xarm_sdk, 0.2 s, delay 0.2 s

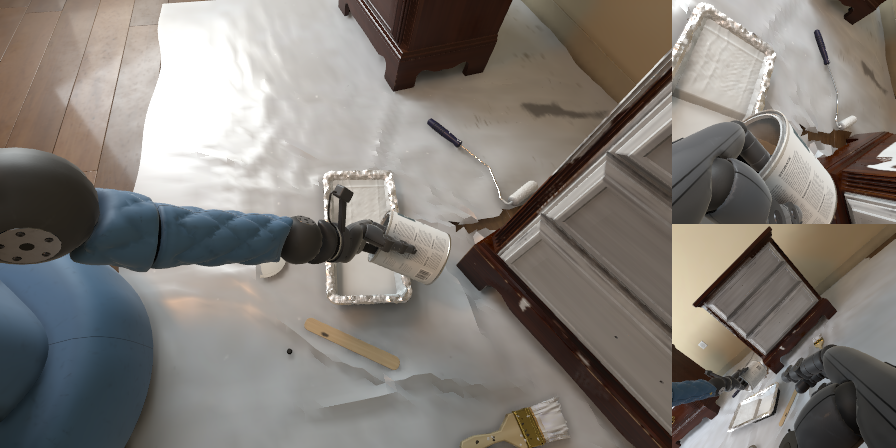R 433 -79 370, -55 81 -20, 84 53 -13, 96, tips 17 -13 122, 29 106 123, 6 107 125, -18 107 121. L 521 632 219, 91 36 -21, 39 -58 71, 0, tips 17 -33 123, 24 -49 124, 6 -48 122, -13 -51 121. Camera 552 329 761, -26 43 -87, 83 56 3
right.set_servo_cartesian([432.5, -78.8, 370.0, -146.7, -76.1, 89.7])
right.set_gripper_position(850)
right.move_thumb(16.8, -12.7, 121.9)
right.move_index(29.1, 105.9, 123.5)
right.move_middle(5.6, 107.0, 124.6)
right.move_ring(-18.0, 106.8, 121.1)
left.set_servo_cartesian([521.1, 631.6, 219.2, 106.2, -41.9, 100.6])
left.set_gripper_position(0)
left.move_thumb(17.3, -33.4, 122.6)
left.move_index(23.6, -49.1, 124.5)
left.move_middle(5.6, -47.6, 122.3)
left.move_ring(-12.9, -50.9, 121.1)

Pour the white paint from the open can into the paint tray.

right.set_servo_cartesian([432.4, -79.0, 370.2, -146.1, -76.2, 89.2])
left.set_servo_cartesian([509.8, 636.6, 234.1, 95.7, -38.2, 111.4])
left.move_thumb(20.8, -59.7, 110.6)
left.move_index(21.7, -26.6, 113.5)
left.move_middle(5.6, -44.9, 121.2)
left.move_ring(-13.0, -47.5, 119.8)
